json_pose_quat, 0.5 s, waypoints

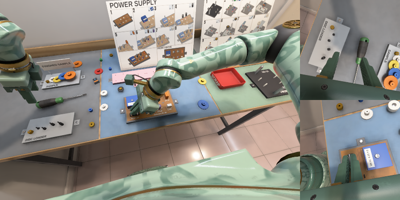R 383 3 52, 0 57 -82, 100 -1 -1, 5. L 477 331 135, -5 36 -93, 99 14 1, 46. Base. Head -12 58. Camera 164 -15 464, 52 -11 -85, -21 -98 0
{"right": {"position": [0.383, 0.003, 0.052], "rotation": [0.215, -0.680, -0.670, -0.209], "gripper": 0.005}, "left": {"position": [0.477, 0.331, 0.135], "rotation": [0.138, -0.643, -0.743, -0.123], "gripper": 0.046}, "base": [0.000, 0.000, 0.000], "head": [-0.214, 1.008]}

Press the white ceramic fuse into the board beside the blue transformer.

{"right": {"position": [0.384, 0.003, 0.045], "gripper": 0.000}, "left": {"rotation": [0.137, -0.643, -0.743, -0.123]}}
